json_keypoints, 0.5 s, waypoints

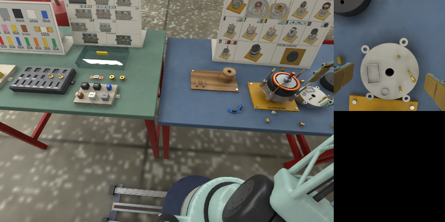R 569 -503 866, 0 1 -100, -100 4 0, 145. Base. Camera 49 215 1443, 53 3 -85, 7 -100 0
{"arm": {"points": [568.6, -504.0, 986.3, 651.2, -506.6, 866.4, 486.1, -499.2, 866.3]}, "base": [0.0, 0.0, 0.000]}

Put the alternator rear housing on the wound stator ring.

{"arm": {"points": [567.9, -501.7, 947.9, 638.7, -505.2, 828.3, 498.6, -499.0, 827.5]}}
